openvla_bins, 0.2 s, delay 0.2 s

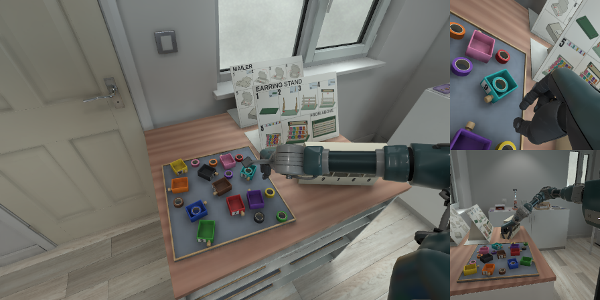R 137 82 702, -1 68 73, -6 -73 68, 5, tips 15 33 124, 16 61 125, 6 44 74, -10 41 65, -22 39 60. Base. Head -23 42. Camera 1428, 0 -74 -67

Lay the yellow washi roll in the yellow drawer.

131 131 125 124 131 129 11 128 128 128 128 128 128 128 128 128 128 128 128 128 128 128 128 128 128 128 128
